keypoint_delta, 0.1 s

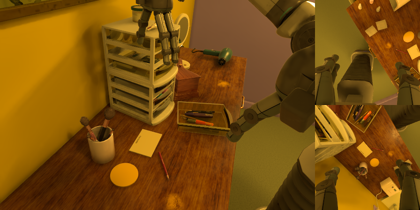R -1 180 507, 0 100 0, 53 0 -85, 126, tips 0 -75 146, 12 74 147, -12 74 147. L 157 195 152, 0 100 0, -53 0 85, 126, tips 0 75 145, 12 -74 147, -12 -74 147. Camera 1335, 2 57 82, 100 -4 0

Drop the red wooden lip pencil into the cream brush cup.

R500503498499499499502499501t500503500i500497500m500497500
